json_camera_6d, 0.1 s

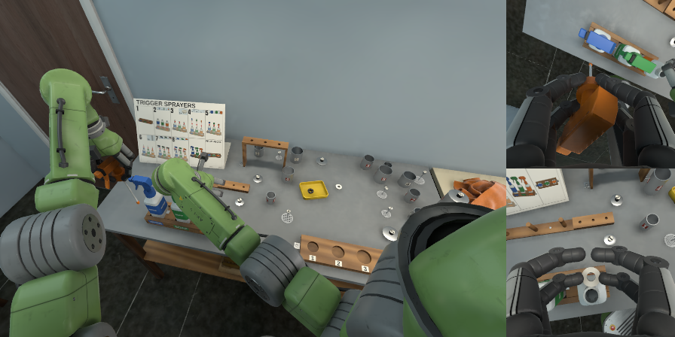R -144 57 798, 19 14 97, 94 25 -22, 5, tips 18 -13 128, 18 8 126, -18 17 130, -18 -17 130. L -380 13 657, -1 67 74, 98 -14 14, 11, tips 18 13 146, 18 -14 146, -18 -14 145, -18 14 146. Base. Head -22 48. Camera 829, 0 -67 -74
{"right": {"position": [-0.144, 0.057, 0.798], "rotation": [0.271, -0.959, 0.088, 0.944, 0.246, -0.220], "gripper": 0.005, "thumb": [0.018, -0.013, 0.128], "index": [0.018, 0.008, 0.126], "middle": [-0.018, 0.017, 0.130], "ring": [-0.018, -0.017, 0.130]}, "left": {"position": [-0.380, 0.013, 0.657], "rotation": [-0.197, -0.730, 0.654, 0.980, -0.143, 0.136], "gripper": 0.011, "thumb": [0.018, 0.013, 0.146], "index": [0.018, -0.014, 0.146], "middle": [-0.018, -0.014, 0.145], "ring": [-0.018, 0.014, 0.146]}, "base": [0.000, 0.000, 0.000], "head": [-0.382, 0.835]}

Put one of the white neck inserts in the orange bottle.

{"right": {"position": [-0.144, 0.057, 0.798], "rotation": [0.270, -0.959, 0.088, 0.944, 0.246, -0.220], "gripper": 0.005, "thumb": [0.018, -0.013, 0.128], "index": [0.018, 0.008, 0.126], "middle": [-0.018, 0.009, 0.126], "ring": [-0.018, -0.008, 0.126]}, "left": {"position": [-0.380, 0.013, 0.657], "rotation": [-0.197, -0.730, 0.654, 0.980, -0.143, 0.136], "gripper": 0.000, "thumb": [0.018, 0.006, 0.143], "index": [0.022, 0.000, 0.140], "middle": [-0.014, -0.005, 0.141], "ring": [-0.014, 0.001, 0.141]}, "base": [0.000, 0.000, 0.000], "head": [-0.381, 0.835]}
